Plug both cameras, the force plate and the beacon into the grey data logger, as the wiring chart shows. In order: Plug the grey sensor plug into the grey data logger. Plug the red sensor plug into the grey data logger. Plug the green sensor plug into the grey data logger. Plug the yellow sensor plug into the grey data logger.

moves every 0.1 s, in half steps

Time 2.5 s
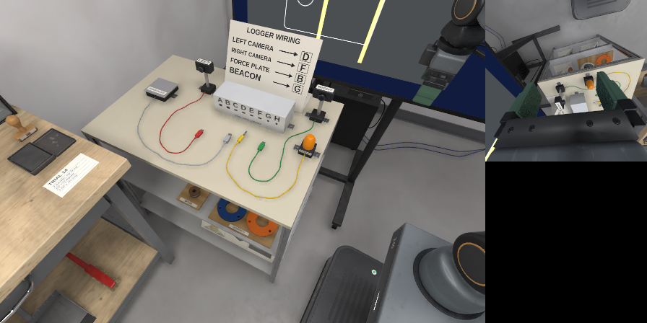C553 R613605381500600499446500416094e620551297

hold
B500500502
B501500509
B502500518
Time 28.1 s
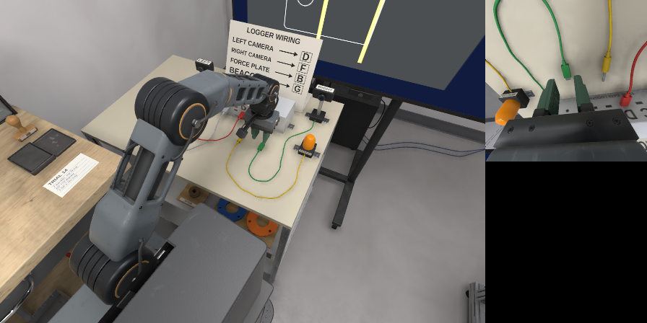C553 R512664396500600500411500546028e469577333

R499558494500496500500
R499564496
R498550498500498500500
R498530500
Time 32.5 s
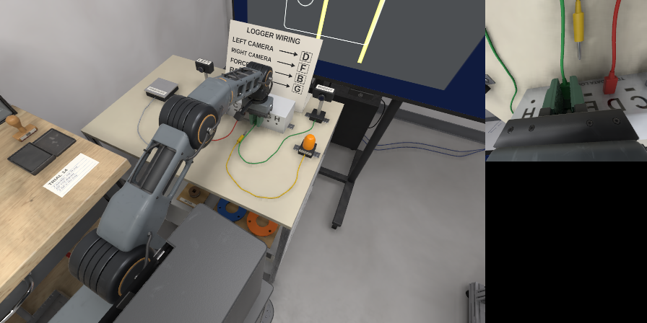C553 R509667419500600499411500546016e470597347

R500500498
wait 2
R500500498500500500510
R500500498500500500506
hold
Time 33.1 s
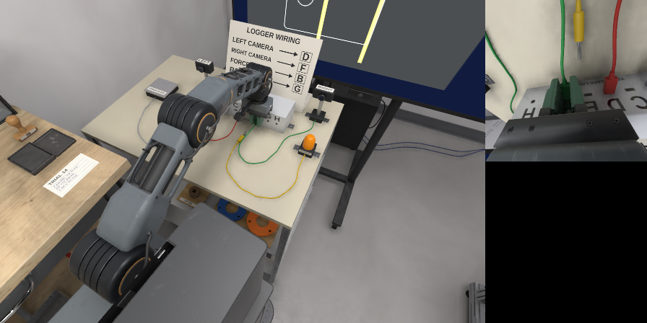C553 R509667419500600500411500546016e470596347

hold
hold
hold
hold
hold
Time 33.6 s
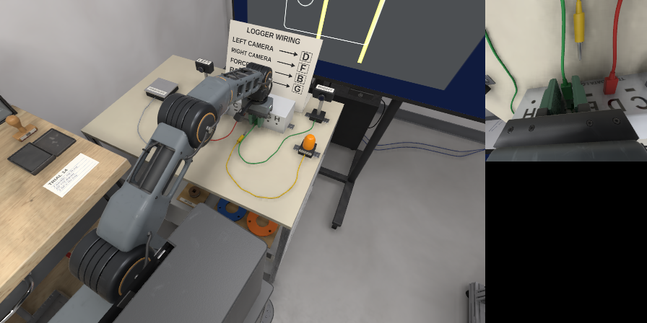C553 R509667419500600500411500546022e470596347

R498482500
R495466497500500500506
R474464478
R450474460500502500500
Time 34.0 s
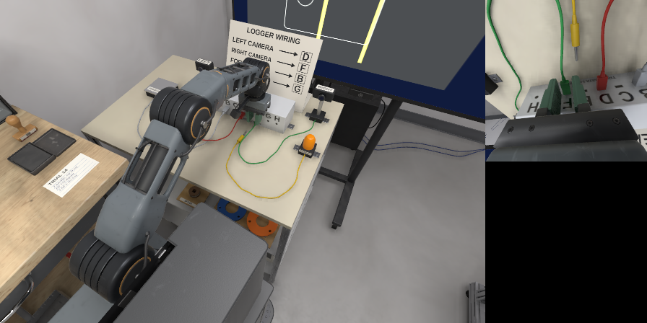C553 R505661416500600500411500546022e468590345

R436486448
R441498449
R457502465
R476502480
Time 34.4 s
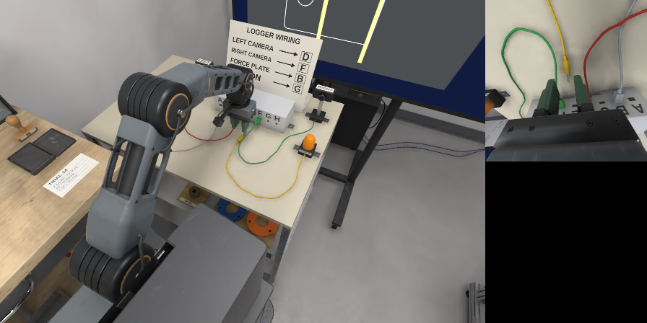C553 R494661407500600501412500547028e461576337

R490502492
hold
hold
R500500500
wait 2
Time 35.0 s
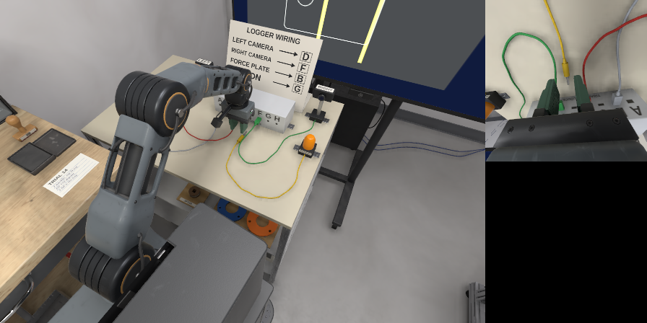C553 R493661406500600500412500547028e461575336

R498518498500502500493
R495538495500504500500
R495558495500506500500
R497564496
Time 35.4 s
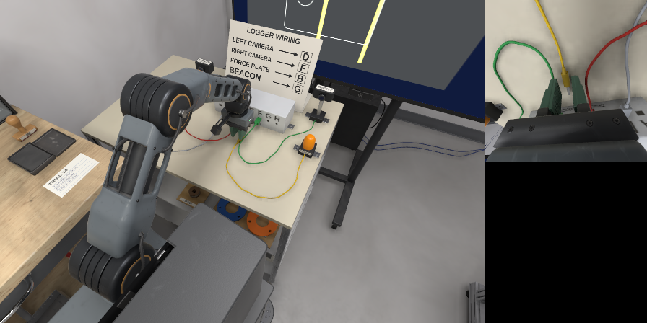C553 R492671405500600500413500550021e461577338

R500552498500502500500
R500530498
R500514500
hold
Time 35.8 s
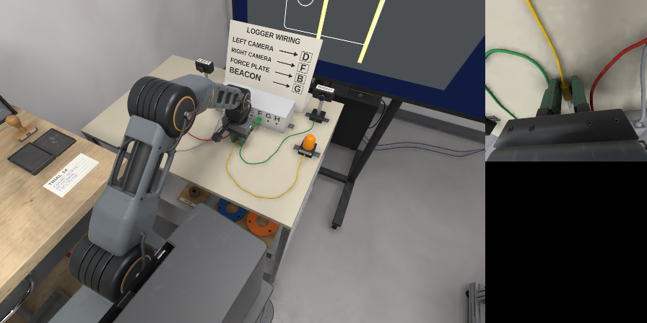C553 R492677405500600500413500550021e463581341

hold
hold
hold
R500500500500500500479
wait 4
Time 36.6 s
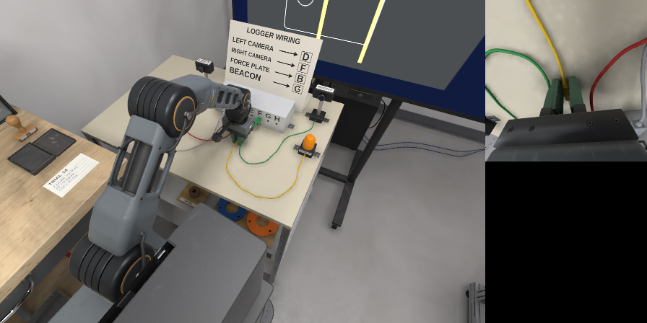C553 R492677405500600500413500550013e463581341

hold
hold
hold
R500482500
R502462500
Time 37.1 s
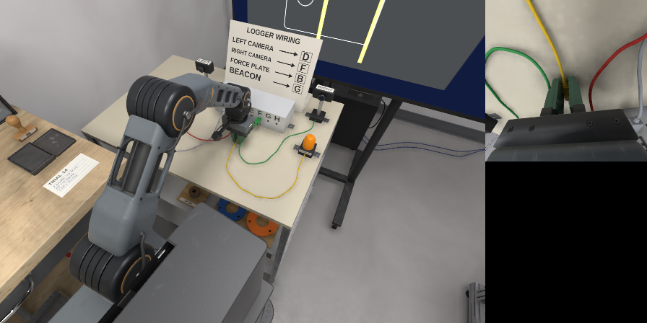C553 R492674405500600500413500550013e462580340

R508438499500498500500
R522426500500494500500
R557446498500494500500
R583480498500494500500
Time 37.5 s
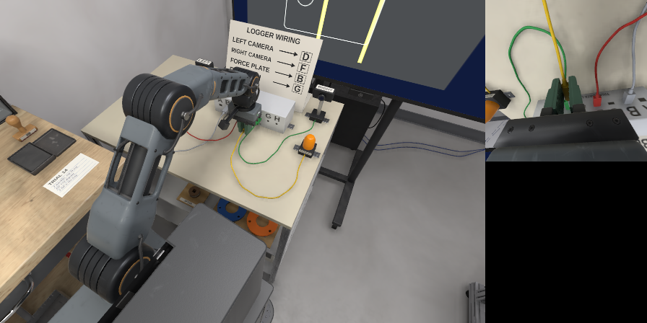C553 R501662405500600500412500547013e463577336

R580516502
R558534508
R532532511
R514520510
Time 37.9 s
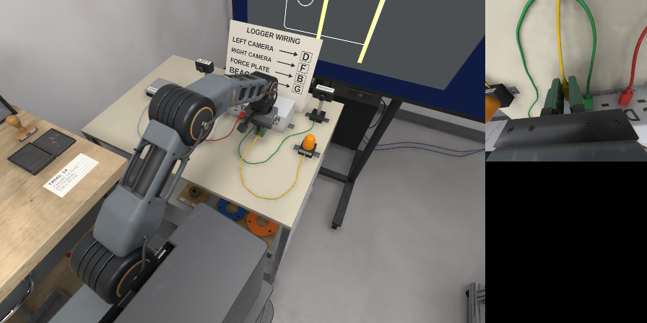C553 R512667406500600500411500546013e471585339

R503510508
R501504504
hold
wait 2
R501500504
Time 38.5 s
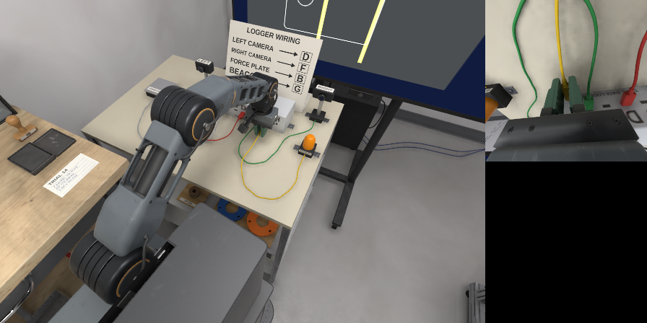C553 R512668407500600500411500546013e471586340

R503498508
R504498510
R504500510
R506500513
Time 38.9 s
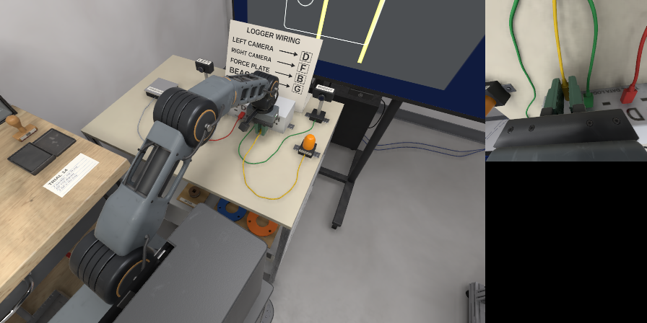C553 R513668409500600500411500546013e472588341

R509500517
R509500517
R509500517
R510502521
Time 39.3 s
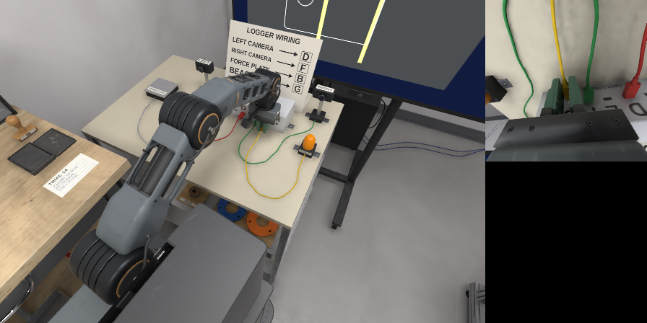C553 R515668412500600500411500546013e473593344

R510502521
R512502522
R512502524
R509502517
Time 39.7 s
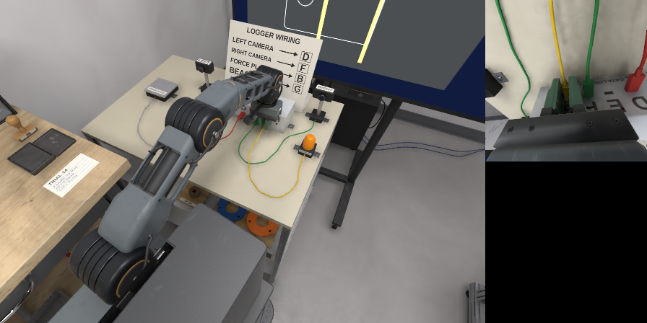C553 R516668415500600499411500546013e474598346

hold
hold
R503502506
R500502500
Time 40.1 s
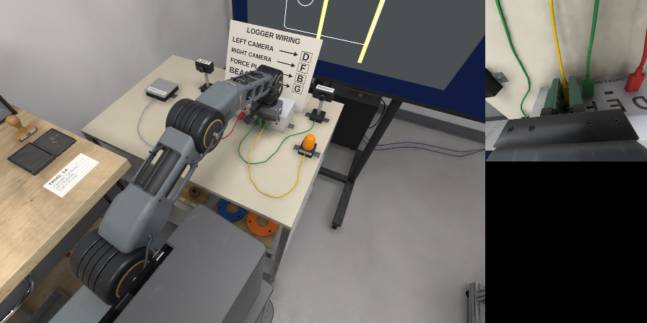C553 R516668415500600499411500546013e474598346

R500502498
hold
R500500498
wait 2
R500500498498500500510
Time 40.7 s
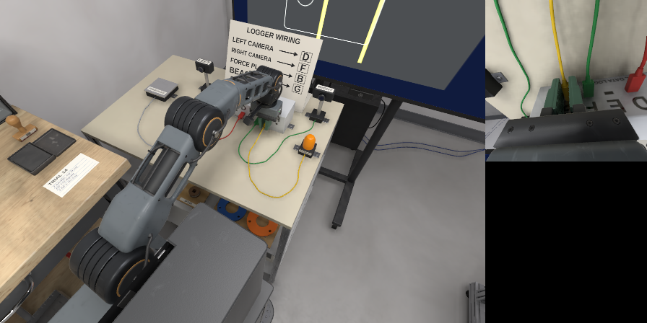C553 R516668415500600501411500546013e474597345

R500500498498500500506
hold
hold
hold
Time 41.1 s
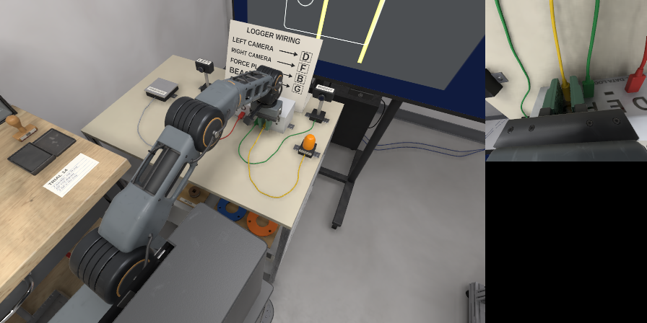C553 R516668415500600500411500546019e474597345

hold
hold
hold
R498484500
R498466500500500500540
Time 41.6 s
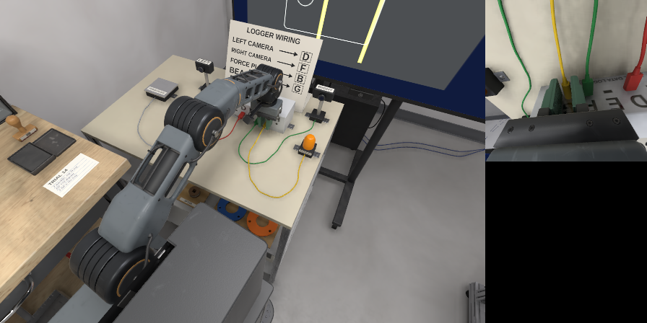C553 R516666415500600500411500546019e474596345

R492444499502500500540
R482430499500500500540
R459428497500500500540
R438436494500500500540
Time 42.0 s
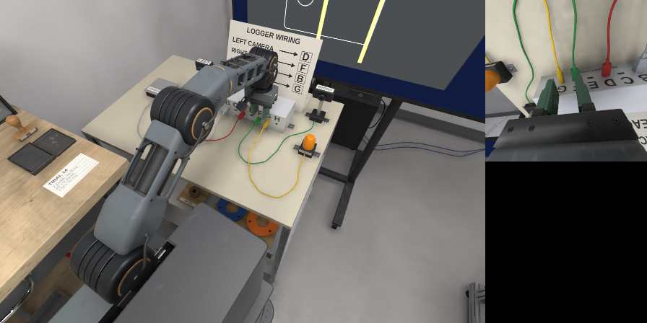C553 R510651415500600500411500546035e470588342

R424444493500500500540
R422450493498500500540
R428458492498500502540
R440466494500500502537
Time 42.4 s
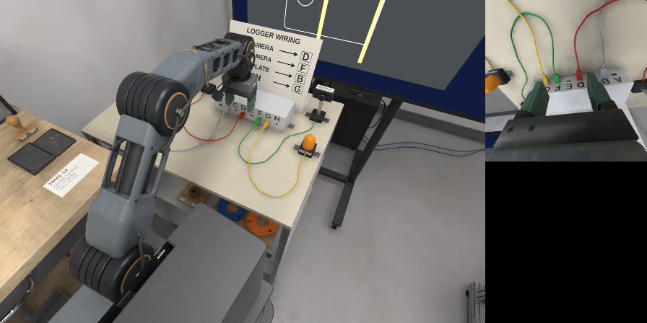C553 R493641413500600500411500546071e461576337

R461476497
R477488498
R490494500
hold
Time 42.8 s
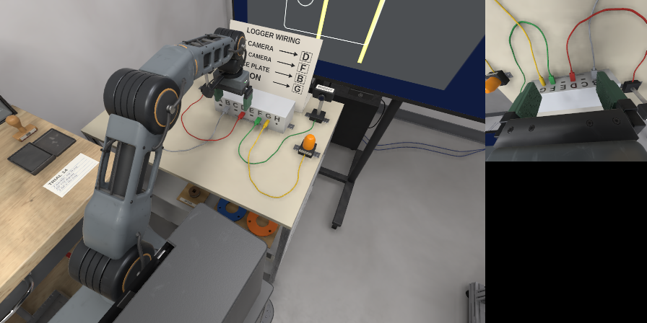C553 R489638413500600500411500546094e457573335

hold
hold
hold
hold
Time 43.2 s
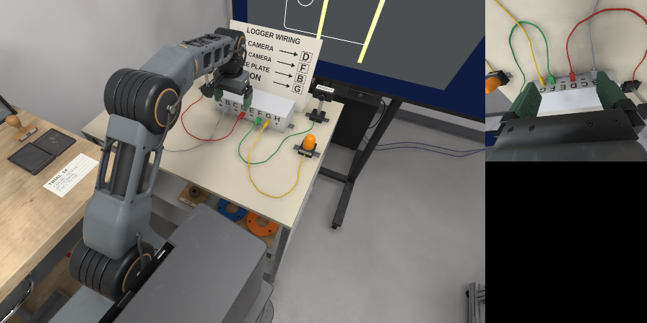C553 R489638413500600500411500546094e457573336

hold
hold
hold
hold
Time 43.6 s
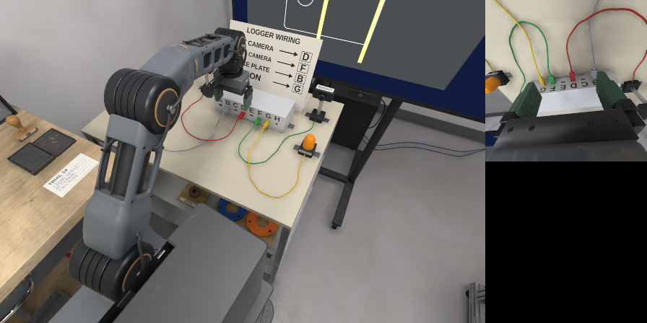C553 R489638413500600500411500546094e457573336

done
